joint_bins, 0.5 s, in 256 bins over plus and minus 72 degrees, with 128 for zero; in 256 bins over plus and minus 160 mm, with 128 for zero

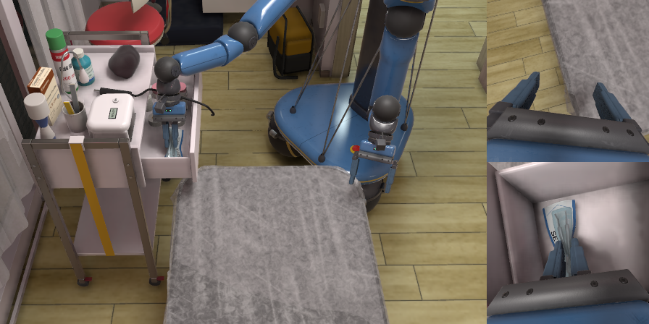R joints -12 61 44 19 -85 137, 773 8 585, 25 39 -89, 84 -55 0, 15. L joints 40 -3 144 0 -105 171, 369 456 561, 45 38 -81, 53 -84 -9, 94. Torso joints 219. Camera 1261 1119 1791, -38 -56 -73, -83 56 0

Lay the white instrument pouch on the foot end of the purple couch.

125 132 150 121 109 134 27 128 128 128 128 128 128 255 128
